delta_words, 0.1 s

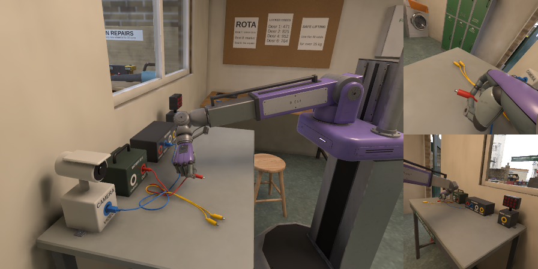R -16 473 746, 27 96 -11, -15 -7 -99, 0, tips 18 38 103, 19 59 104, 7 33 78, -9 30 71, -18 31 63. Base. Camera 514, 1 37 93, 100 -3 0

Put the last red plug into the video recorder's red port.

R left 6 down 7 away 10 tipaway 1 ccw 7 tipleft 2t500502499i500498499m500500500r500500498l501501500 B500500500
